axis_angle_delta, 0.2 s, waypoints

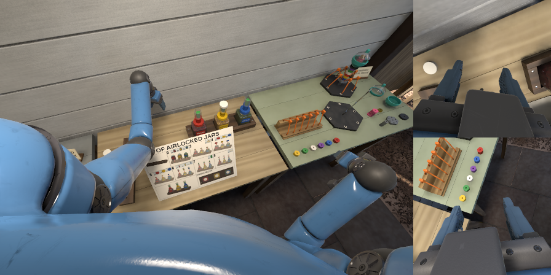R 447 -428 316, 58 -34 -74, -52 -86 -1, 68. L 631 424 180, 21 -1 -98, -1 -100 1, 62. Base. Camera 96 16 887, 49 12 -86, 24 -97 0

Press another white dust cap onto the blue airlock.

right position: 0.0 0.0 0.0; gripper: 6.8
left position: -1.2 4.7 -2.4; rotation: 0.03 -0.65 0.76 3.9
base: 0.0 0.0 0.0
